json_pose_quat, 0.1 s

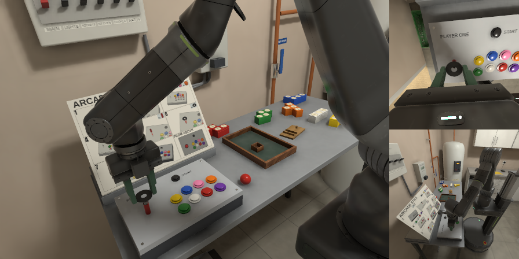R 421 374 923, 0 0 -100, 0 -100 0, 41. Base. Camera -24 470 1305, 77 -45 -46, -54 -84 -9
{"arm": {"position": [0.421, 0.374, 0.923], "rotation": [0.001, 1.000, 0.001, -0.002], "gripper": 0.041}, "base": [0.000, 0.000, 0.000]}

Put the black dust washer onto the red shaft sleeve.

{"arm": {"position": [0.420, 0.373, 0.919], "gripper": 0.031}}
